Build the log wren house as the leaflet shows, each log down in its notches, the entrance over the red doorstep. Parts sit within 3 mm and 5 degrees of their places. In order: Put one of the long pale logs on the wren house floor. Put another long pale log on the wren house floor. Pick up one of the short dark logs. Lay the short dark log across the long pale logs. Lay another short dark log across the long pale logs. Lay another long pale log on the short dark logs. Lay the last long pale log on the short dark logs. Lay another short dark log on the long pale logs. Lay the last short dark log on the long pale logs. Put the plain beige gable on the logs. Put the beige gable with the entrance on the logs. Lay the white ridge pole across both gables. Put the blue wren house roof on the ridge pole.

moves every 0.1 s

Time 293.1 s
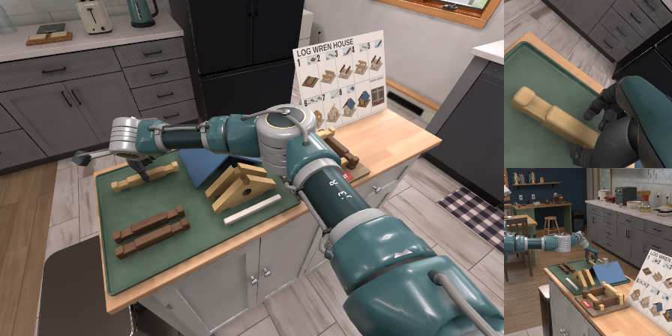C546 R424622368500600500451500587020t515522624i516572625m506543574r490540566l479540560e517560331 E482546

R499505498t500507499i500494499m500500498r500500498l500500498
Rt500503500i500497500m499500500r500500501l500499500
R500501499t500503500i500496500r500500501
Rt500502501m500500501r500500501l500500501
Rt500503500i500497500
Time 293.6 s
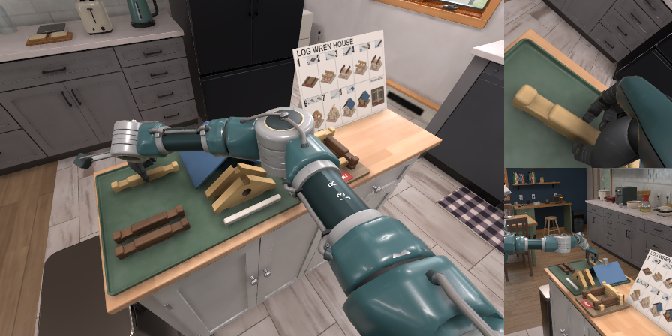C546 R424623368500600500451500587012t515528624i516567625m506543574r490540566l478539559e517560330 E482546

Rt500504500i500496500
Rt500505500
Rt500501500i500496500
Rt500502499i500498499
Rt501508498i501492498m500500498r500500498l501500498
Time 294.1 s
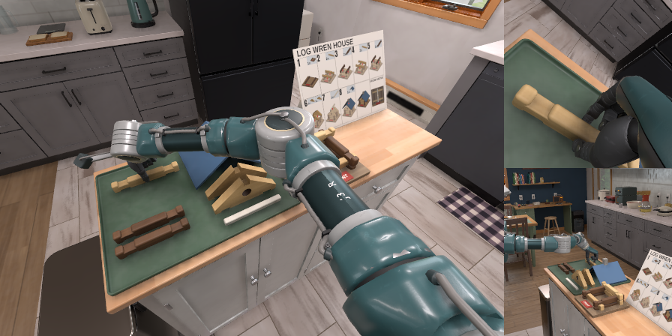C546 R424623368500600500451500587009t515529625i516564626m506543574r490540566l478539559e517560330 E482546

Rt501514496i501488496m500500497r500500497
R500499498t501514496l501500497
R500494498t501514496i502487496m500500497r500500497
R500487499m500500497r500500497l501500498
R501474499m500500497l501500498
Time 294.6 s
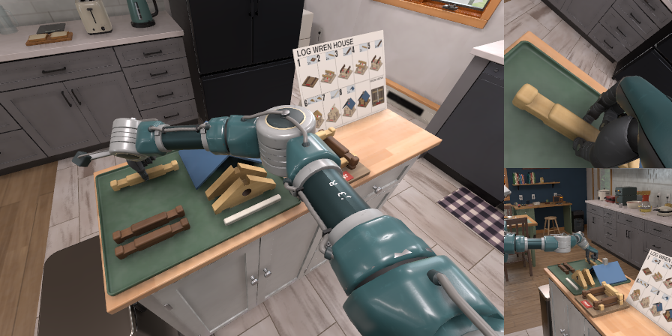C546 R424621368500600500451500587007t515531624i516563625m507543570r490540562l479539556e517559331 E482546

R504464499m500500497r500500497l500500498
R515458499
R527459500m500500497r500501497l500500498
R539465501e540477506
R547474501m500500497r500501498l500501498e546481505
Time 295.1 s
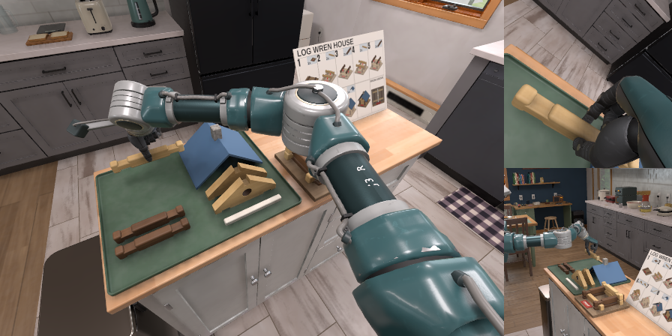C546 R432602369500600500451500587007t515531624i516563625m507544566r490541559l479539553e530549334 E482546

R551482501e551489502
R552488501m500501498r500501498e552495499
R553493501e552497496
R553494501l500501499
R553497501m500501499r499501499
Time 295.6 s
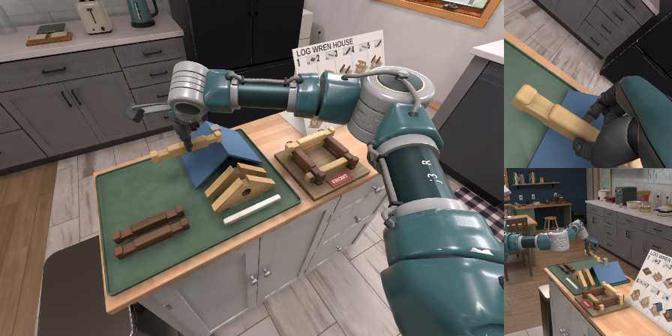C546 R460595370500600500452500587007t515531624i516563625m507544563r490542557l478540552e557545333 E482546

R553500501500500500500
R553500501
R553501501e547501480
R553501501
R553500501
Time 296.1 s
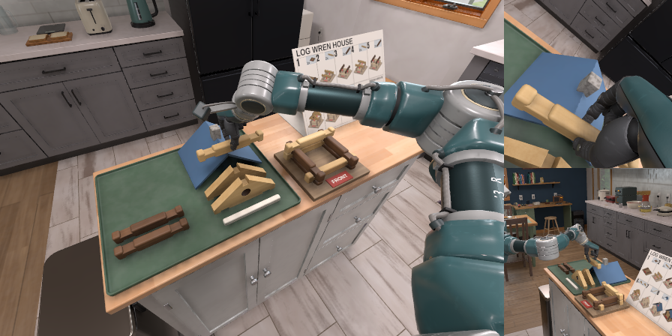C546 R491595372499600500452499587008t515531624i516563625m507545562r490542556l478541551e583547323 E482546

R553501501500499500500
R553501501
R553501501
R553500502e532502468
R552500502e529501468
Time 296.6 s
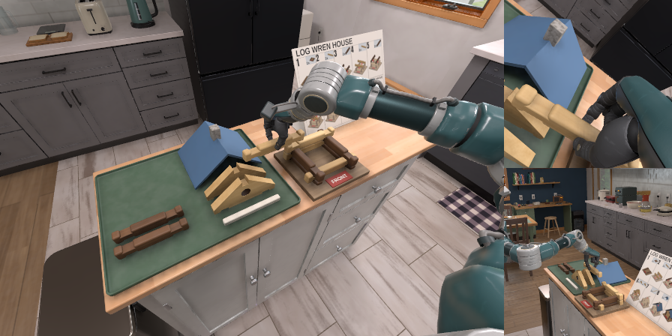C546 R520596373499600500451499587008t515531624i516563625m507545562r490542556l478541551e603549307 E482546

R552500502e525501468
R553502501
R553503501
R551506501
R548510502
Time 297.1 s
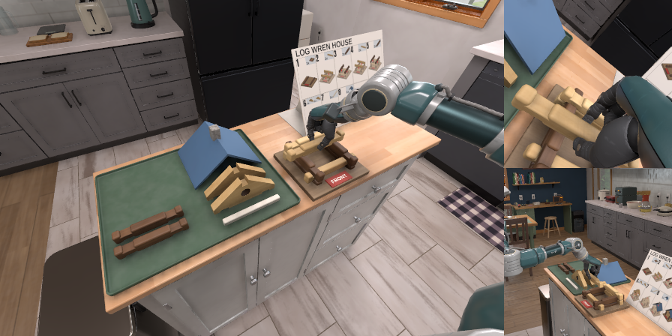C546 R549598375499600500451499587008t515531624i516563625m507545562r490542556l478541551e615551291 E482546

R537515501
R526518500
R513516499
R505512499
hold
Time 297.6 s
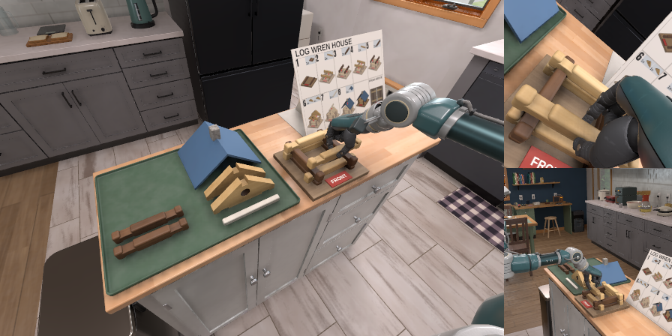C546 R562606376499600500451500587008t515531624i516563625m507545562r490542556l478541551e618552285 E482546

hold
R499499498
hold
hold
R499501499
R499503499501500500500
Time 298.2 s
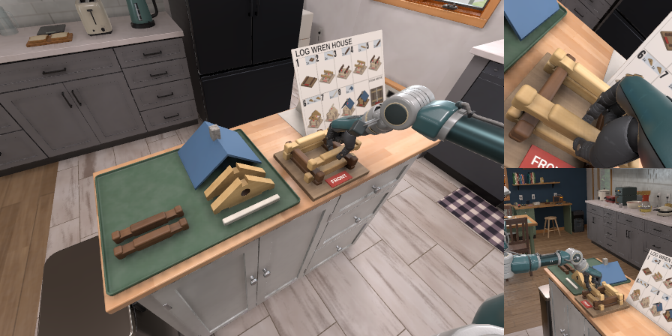C546 R562607376499600500451499587008t515531624i516563625m507545562r490542556l478541551e618552285 E482546

R500506498501501500500
R500508497501501500500
R500509498501501500500
R499508499
R499507499
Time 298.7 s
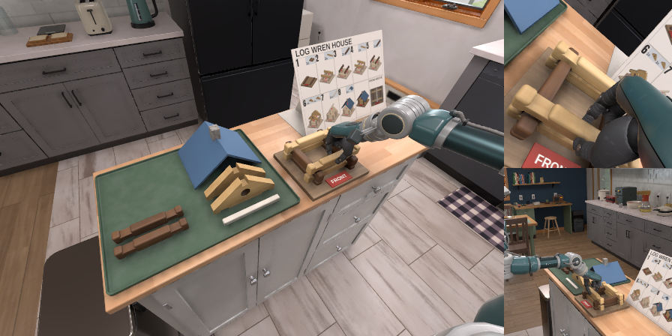C546 R562611376499600502452498588008t515531624i516563625m507545562r490542556l478541551e618553285 E482546

R499505499
R499503498
R499502498
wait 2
Rt501510497i501490497
R499501499t500504499i500497499
Rt500499500i500501500
R499499499t500499500
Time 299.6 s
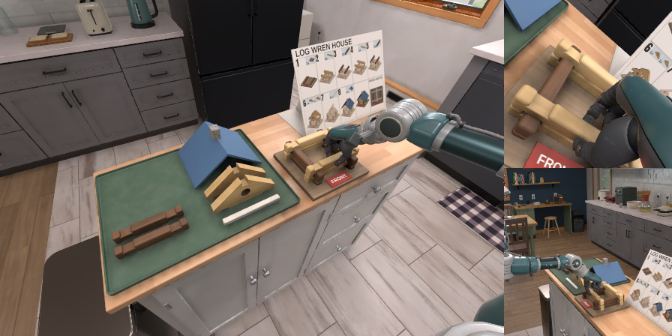C546 R562613376499600502452498588009t515530624i516564625m507545562r490542556l478541551e618553285 E482546

R500494499t500498500i500502500
R498487498t500498500i500502500
R490478495t500493500i500506500m500499502r500499501l500499501
R480473491500500499500t500497500i500503500m500499505r500498503l501498503
R467476487t500497500i500502500m500499506r500498506l501498505
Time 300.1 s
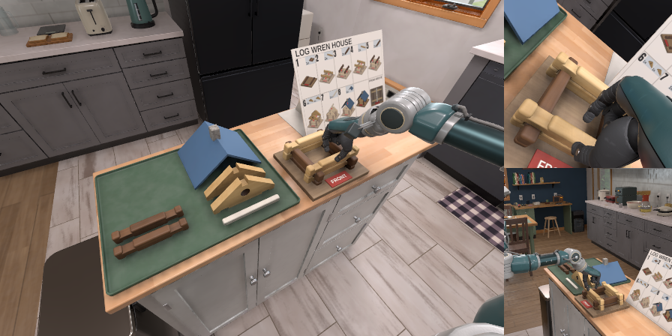C546 R558605374499600502452498588017t515525624i516569625m507544564r490541557l478540552e618552285 E482546

R456484483499500499500m500500506
R450491482t500499500i499501500m500500506
R449495481498500499500m500500505r500500502l500500502
R449497480m500499504r500500502
R449498480498499500500m499500502l500500502
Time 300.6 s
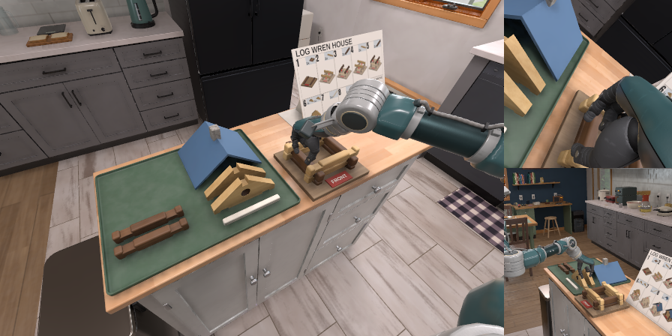C546 R533601365501600499452501588018t515524624i515570625m507544573r490540563l478539557e612552296 E482546

R450499481498499500500r500500502
R450499481498500499500r500500502l501500502
R449499481r500500502
R449499481499500499500
R449500480498499499500
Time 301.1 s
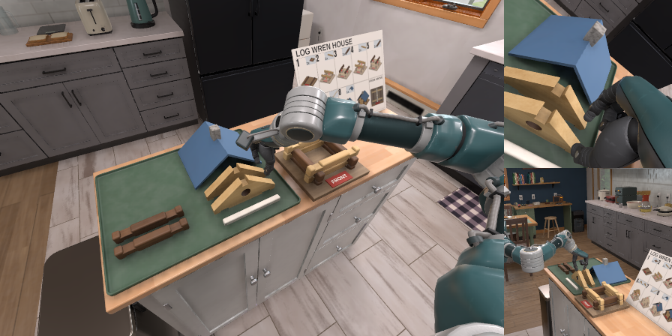C546 R509600356502600497452504588018t515524624i515570625m506544574r490540565l479539559e597553313 E482546

R449499480498500499500
R450499481498500499500
R450499481
R450499481498500499500
R449499481
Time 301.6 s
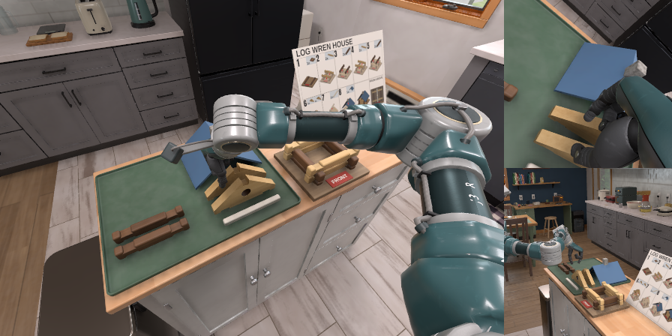C546 R479600345504600493452508587018t515524624i515570625m506544574r490540566l479539559e573554329 E482546

R449499481499499499500
R450500481499499499500
R450502481499500500500
R450506481499500500500
R453513482499500500500
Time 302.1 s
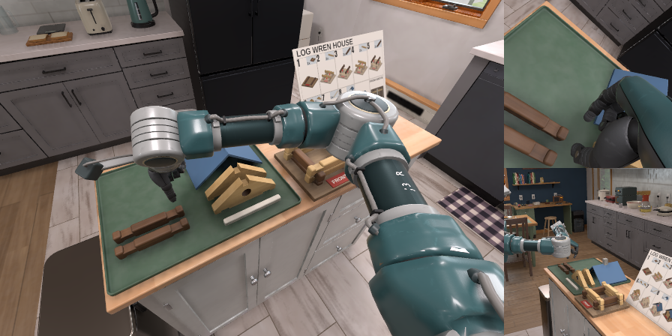C546 R453601335506599490451511587018t515524624i515570625m506544574r490540566l479539559e544555335 E482546

R457518484499500500500
R469523488
R480524492500500500500e479476499
R491520495
R497511498
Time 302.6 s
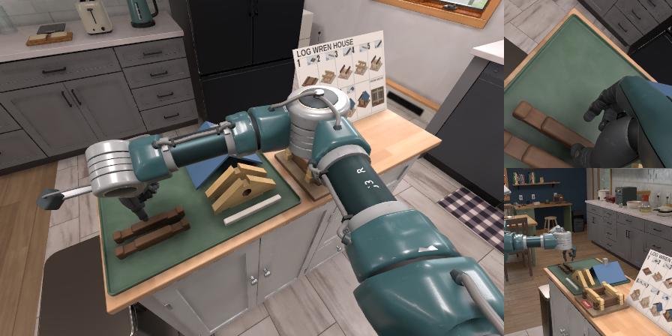C546 R438612330506599490452512587018t515524624i515570625m506544574r490540566l479539560e528552334 E482546

hold
R500501500
hold
hold
R499504498
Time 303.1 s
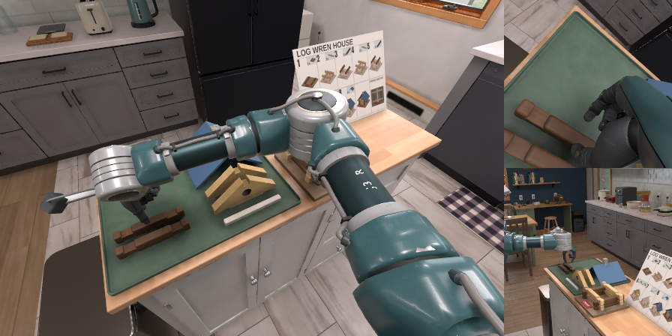C546 R438614330506599489451512587018t515524624i515570625m506544574r490540566l479539560e528554334 E482546

R499509498
R499514498
R499516498
R499514498
R499510498t500502500i500498500
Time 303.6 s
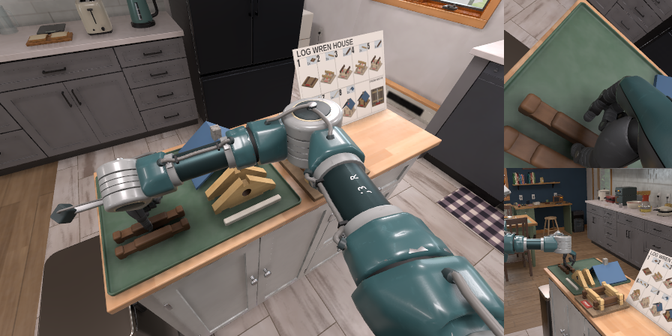C546 R438621329506599489451512587018t515524624i515570625m506544574r490540566l479539560e528558333 E482546

R500507498t500503500
R500505498t501507499i501493499m500500498r500500498l500500498
R500503498t500504500i500496500m500500501r500500501l500500501
Rt500504500i500496500r500500501l500500501
Ri500498501l500500501
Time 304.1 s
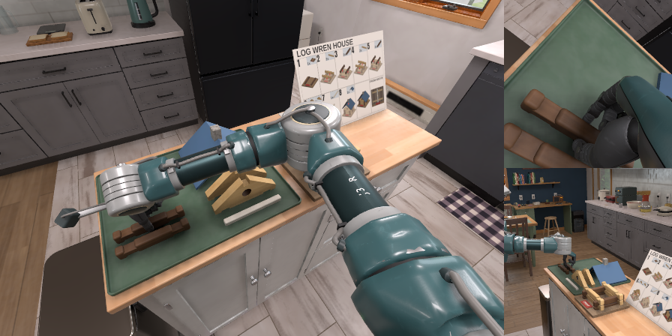C546 R438623329506599489451512587010t515529624i515566625m506543574r490540566l479539560e528559333 E482546

R499500499t500503500i500496500
Rt500498500i500495500
Rt500503499i500496499
Rt501509497i501492497m500500497r500500497l501500498
Rt502516496i502488496
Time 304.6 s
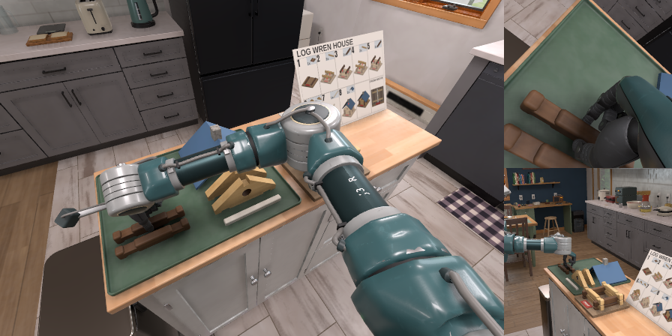C546 R438624329506599489451512587008t515530624i515563625m506544573r490540565l479539559e528559333 E482546

Rt501515496m500500497l501501497
Ri502488496m500500497r500500497
R500499499m500500497l501500497
R500494499m500500497r500500497l500500498
R500486499m500500497r500500497l500500498
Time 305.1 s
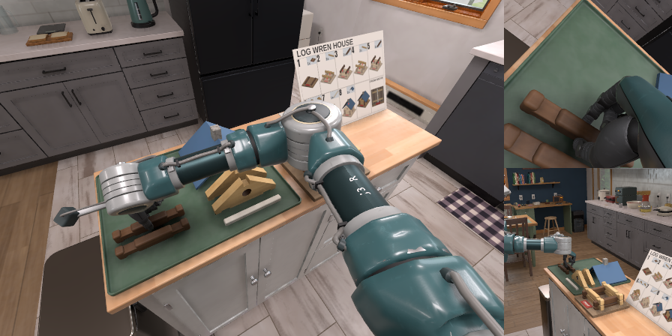C546 R438622329506599489451512587007t515531624i516563625m506544569r490540561l479540555e528559333 E482546

R503474500500501500500e502484501
R508465503500502500500m500500497r500501497l500501498e508478502
R519461509500505500500
R532463514500507499500m500500497r500501498l500501498
R541469519500510499500
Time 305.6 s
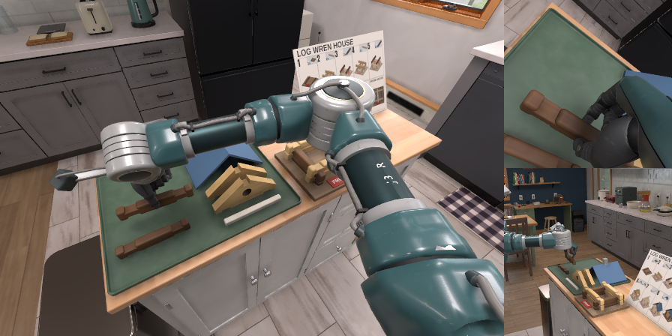C546 R449603334505599489459512590007t515531624i516563625m506544565r490541558l478541552e536549334 E482546

R546478522500513500500e542488499
R548485523500515500500m500501498r500501499l500501499e544491497
R549490523500516499500e542495495
R548494523500517499500e539497493
R549496524500518499500t502513496r500501499e538498491
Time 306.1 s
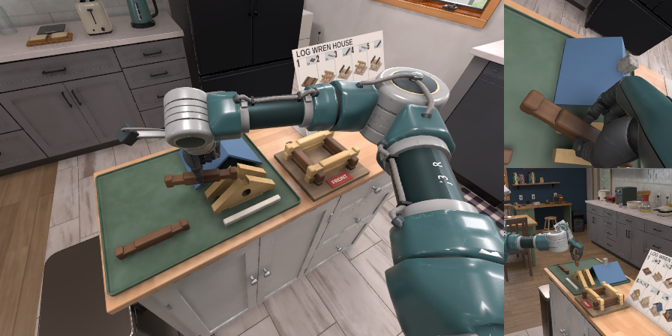C546 R475597348501599488487512598008t515531624i516563625m506545562r490542557l478542551e558545333 E482546

R549498523501519499500e536500490
R549498523501519499500e534502489
R548499523500519500500e531503488
R547500523500519500500e530501487
R547500522500519499500
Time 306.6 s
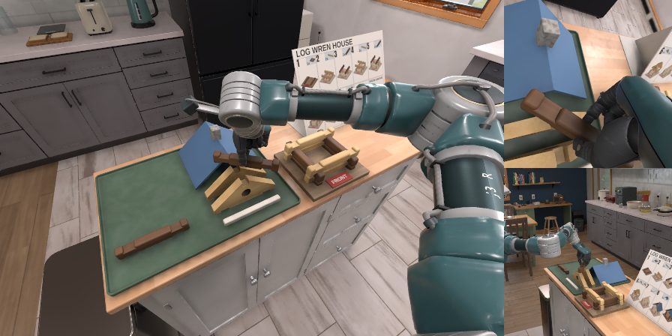C546 R501597361497599489522512597008t516531624i516563625m506545562r490543556l478542551e577545326 E482546

R547498522501519499500
R547499522501520499500
R547499522501520499500
R547499523500519500500e518501488
R548499523500519500500e517499488
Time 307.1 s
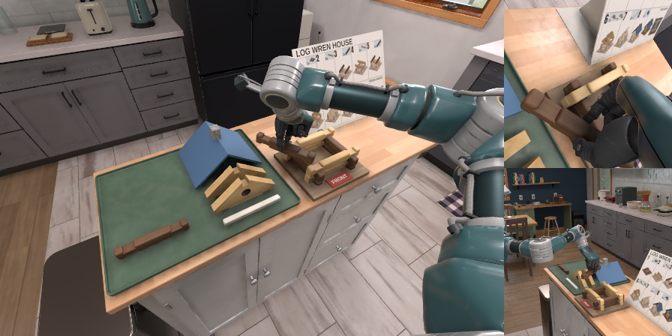C546 R527597374494599490556512582008t516531624i516563625m506545562r490543556l478542551e589546320 E482546

R549499523501519499500e515500489
R550499523501518499500e513501490
R550499524501517500500
R549499524501516500500
R548501523500515499500
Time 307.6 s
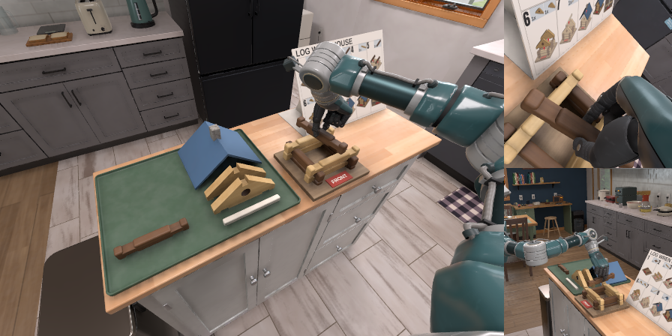C546 R554597388491599494579511560008t516531624i516563625m506545562r490543556l478542551e595547315 E482546

R545503522500513499500
R538507518501510499500
R529510513501507499500e501502499
R517511507501504500500
R506509502
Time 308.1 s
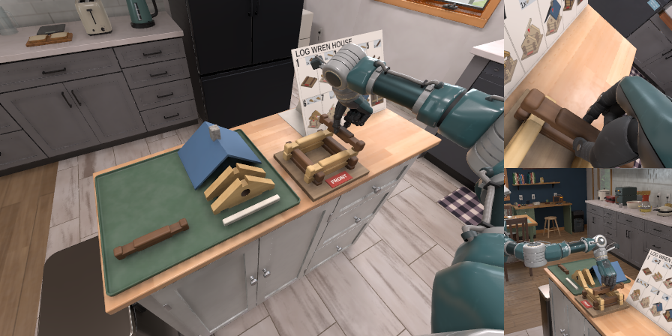C546 R570602396491599495587511549008t516531624i516563625m506545562r490543556l478542551e596549314 E482546

R501505499
hold
hold
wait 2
R499502498500500499500
R498505498500500498500
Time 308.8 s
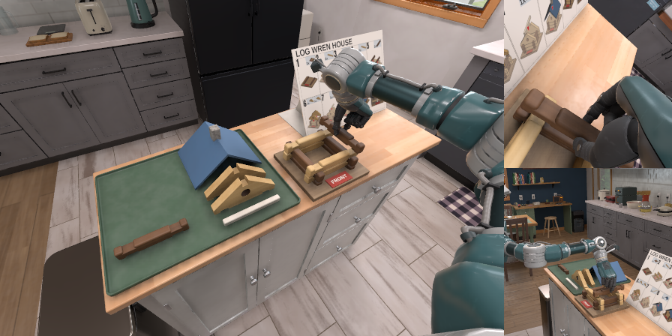C546 R570604396492600495587509549008t516531624i516563625m506545562r490543556l478542551e596549314 E482546

R498509498500500498500
R498510499
R499510499500500499500
R500508498
R500505498
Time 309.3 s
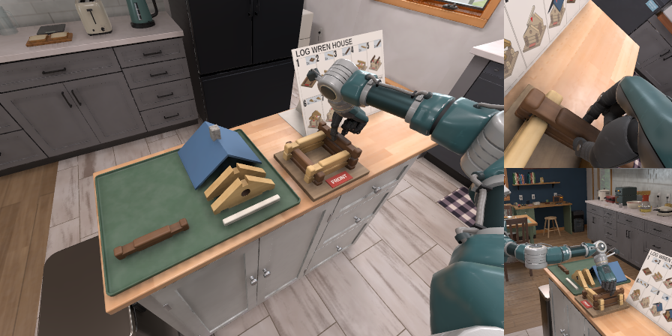C546 R570609396494600495587508549008t516531624i516563625m506545562r490543556l478542551e595551315 E482546

R499502498
hold
hold
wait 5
Rt501506498i501493498
R499500499t501500500i500499500
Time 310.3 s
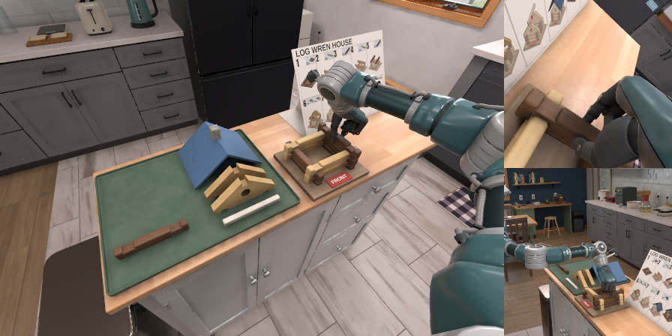C546 R570609396494600495587508549008t516531624i516564625m506545562r490543556l478542551e595551315 E482546

Rt500499500i500501500
R499498498t500499500i500502500
R499493498t500498500i500502500
R498487498t500497500i500502500
R491479493501499500500t500494500i500505500m500499504r500500503l501498502
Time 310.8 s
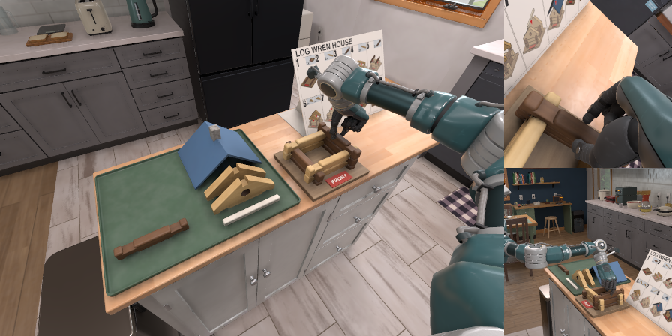C546 R569606395494600495587508549013t515528624i516567625m506545562r490543556l478542551e595551315 E482546

R481474487501496500500t500494500i500505500m500499506r500499504l500499503
R468477480501492500500r500498507l501498506e501492499
R458486474500489499500m500500506l500500504e499492500
R453494471500487499500m500500506r500500504
R453498471500485500500r500500502l500500502
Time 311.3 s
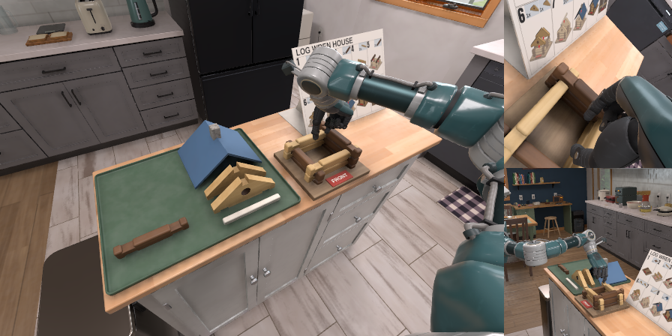C546 R549597384496600496576506564020t515523624i516572625m506544572r490541564l478540557e596546314 E482546

R453500471501484501500r500500502
R452501470501483500500m500500501
R452502470500482500500t500499501m500500501r500500502l500500501e490498508
R452502471500482500500e489498509
R453501472501481500500e486498510
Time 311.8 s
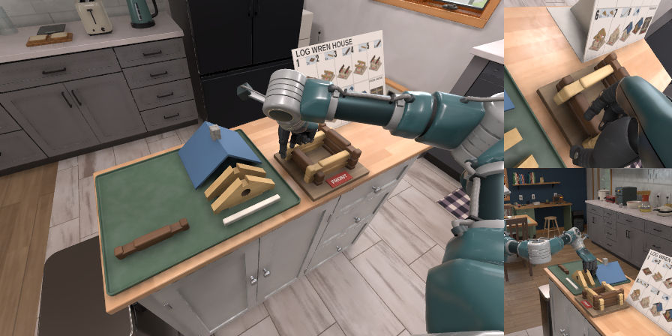C546 R524599368497600496552505585021t515521625i516572625m506544574r490541566l478540559e591547318 E482546

R454502472501481500500l501499501
R455501472501481500500
R456501472501481500500
R456501472501481500500e479499512
R455502473500481500500e475499513
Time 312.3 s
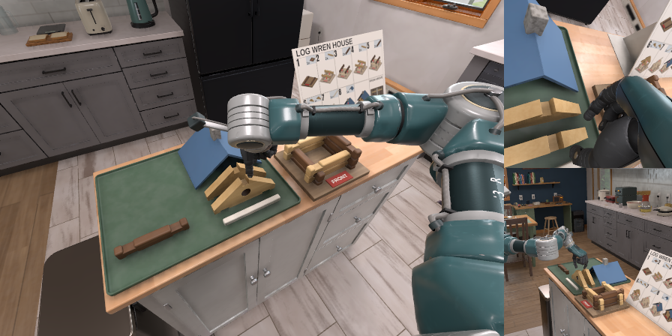C546 R501600354499600497519503598021t515521625i516572625m506544574r490541566l479539560e581547325 E482546

R454502473500482500500e475498513
R454502472501482501500e472498512
R454502471501481501500
R454501470501481500500
R453502470501482500500
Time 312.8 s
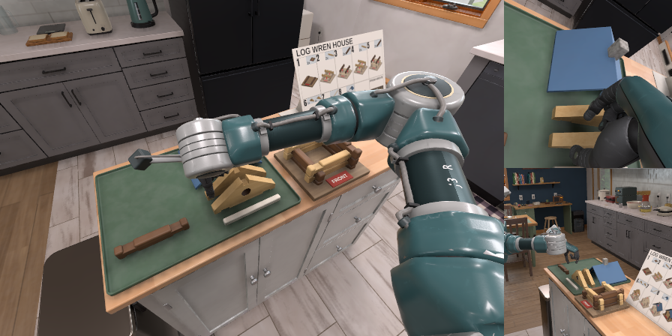C546 R476601339500600498484502599021t515521625i516572625m506544574r490541566l479539560e563546332 E482546

R452502471501483500500e460502509
R452503471501484500500e458500507
R453505471501485500500e459500505
R455509472500487501500
R459514474500489501500
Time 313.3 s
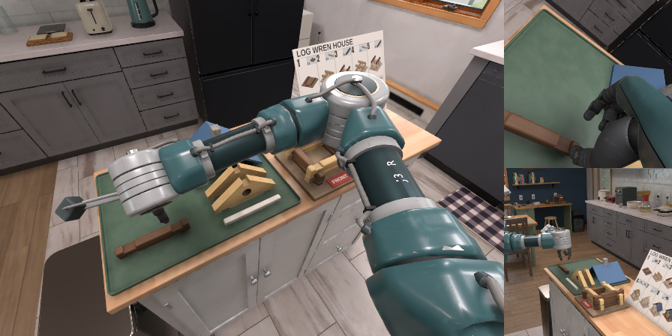C546 R451604324500600499458501591021t515521625i516572625m506544574r490541566l479539560e541547335 E482546

R468519480501492500500
R478521486501494500500
R489518492
R496512496
R499506498
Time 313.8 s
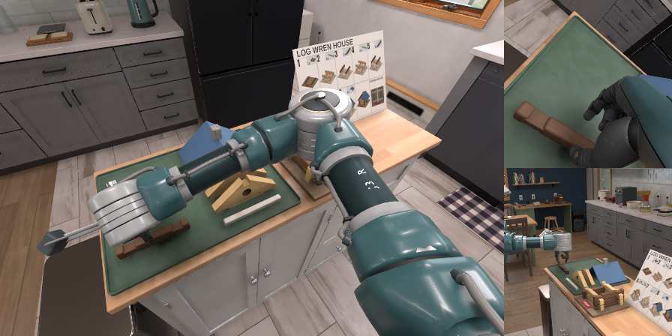C546 R444613319500600500451500587021t515521625i516572625m506544574r490541566l479539560e530554334 E482546

R499502499
hold
hold
R500504499e500498500
R500509499
R499513499
